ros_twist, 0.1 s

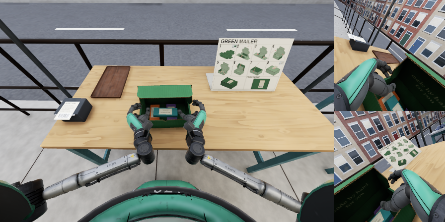R 450 -95 126, 85 41 -33, 48 -86 17, 65, tips 15 8 125, 23 90 125, 7 86 125, -10 40 64, -21 39 59. L 448 106 123, 91 -28 -30, -33 -94 -11, 26, tips 15 -28 124, 24 -70 125, 6 -67 125, -10 -40 66, -21 -39 59. Base. Head 0 49. Camera 113 0 552, 60 0 -80, 0 -100 0

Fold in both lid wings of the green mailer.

right_twist: {linear: {x: -0.010, y: -0.013, z: 0.009}, angular: {x: 0.00, y: 0.00, z: 0.04}}
right_gripper: {position: 0.064}
right_thumb: {thumb_x: 0.000, thumb_y: 0.000, thumb_z: 0.000}
right_index: {index_x: 0.000, index_y: 0.000, index_z: 0.000}
right_middle: {middle_x: 0.000, middle_y: 0.000, middle_z: 0.000}
right_ring: {ring_x: 0.000, ring_y: 0.000, ring_z: 0.011}
right_little: {little_x: 0.000, little_y: 0.000, little_z: 0.000}
left_twist: {linear: {x: -0.010, y: 0.006, z: 0.004}, angular: {x: 0.00, y: 0.04, z: -0.04}}
left_gripper: {position: 0.025}
left_thumb: {thumb_x: 0.000, thumb_y: 0.000, thumb_z: 0.000}
left_index: {index_x: 0.000, index_y: 0.000, index_z: 0.000}
left_middle: {middle_x: 0.000, middle_y: 0.000, middle_z: 0.000}
left_ring: {ring_x: 0.000, ring_y: 0.000, ring_z: 0.000}
left_little: {little_x: 0.000, little_y: 0.000, little_z: 0.000}
cmd_vel: {linear: {x: 0.000, y: 0.000}, angular: {z: 0.00}}
head: {pan: 0.00, tilt: 0.00}
